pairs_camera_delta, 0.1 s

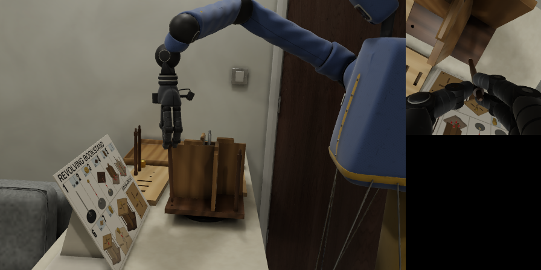R -106 20 1184, 0 99 17, 36 16 -92, 0, tips 0 -11 176, 15 8 177, -15 14 178. Base. Camera 581, 4 -97 -24

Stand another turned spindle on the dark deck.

position x=+0 y=+5 z=+1 thumb thumb_x=+0 thumb_y=+5 thumb_z=-2 index index_x=+0 index_y=-2 index_z=-1 middle middle_x=+0 middle_y=-5 middle_z=-2 | base forward=+0 left=+0 turn_left=+0.0
